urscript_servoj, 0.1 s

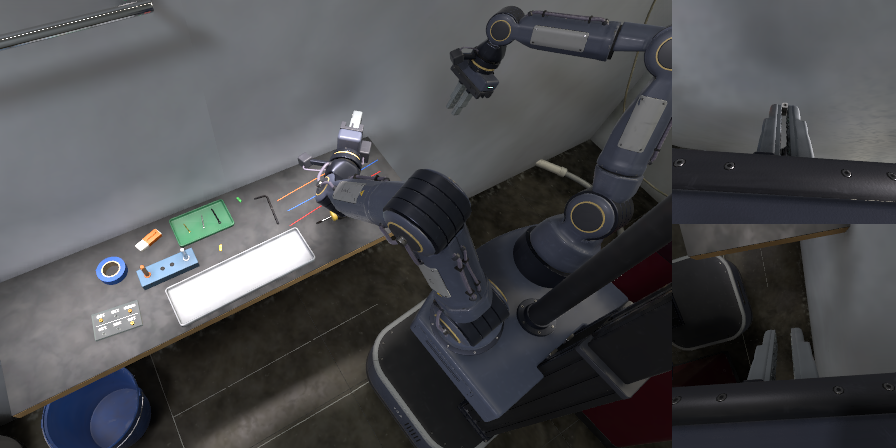R joints 2 21 18 91 -13 68 119, 470 -143 174, 4 25 -97, 98 -18 0, 14. L joints 2 19 -11 118 -76 -58 123, 530 130 229, 68 -73 -4, 6 -1 100, 5. Torso joints 422. Base. Camera 2 626 966, 38 -34 -86, -58 -81 7
servoj([0.0436, 0.3611, 0.3080, 1.5955, -0.2276, 1.1884, 2.0692]) # right
rq_move(223) # right
servoj([0.0349, 0.3282, -0.1881, 2.0562, -1.3204, -1.0046, 2.1523]) # left
rq_move(243) # left
set_torso([0.422])
set_base([0.000, 0.000, 0.0000])

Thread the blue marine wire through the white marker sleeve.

servoj([0.0414, 0.3622, 0.3082, 1.5949, -0.2288, 1.1889, 2.0720]) # right
servoj([0.0366, 0.3285, -0.1890, 2.0556, -1.3220, -1.0069, 2.1534]) # left
rq_move(239) # left
set_base([0.000, 0.008, 0.0051])
